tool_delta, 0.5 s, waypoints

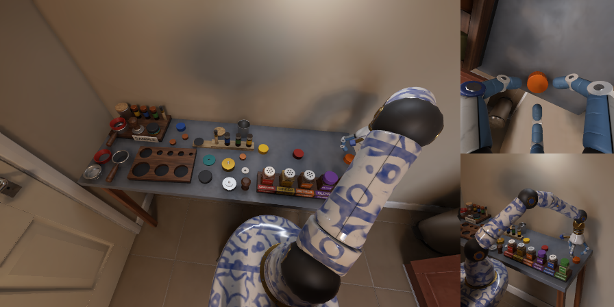R 524 641 457, -1 100 -1, 12 1 99, 56, tips 0 -36 137, 31 18 137, -31 18 137. Base. Camera 1519, 0 81 58, 100 0 0

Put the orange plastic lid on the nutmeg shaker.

R492508513499499500501t500500500i500500500m500500500
